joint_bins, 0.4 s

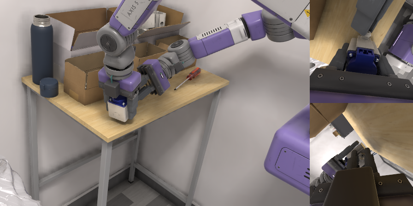R joints 17 93 38 57 11 43 1, 561 118 48, 1 92 -40, -41 -36 -84, 17. L joints 3 59 -10 84 7 32 92, 540 172 38, 7 -25 -97, -96 -28 0, 56. Torso joints 237. Camera 9 735 493, 53 -70 -48, -74 -66 14

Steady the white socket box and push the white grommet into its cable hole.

127 129 128 128 128 127 128 0 127 128 128 128 128 128 129 125 128
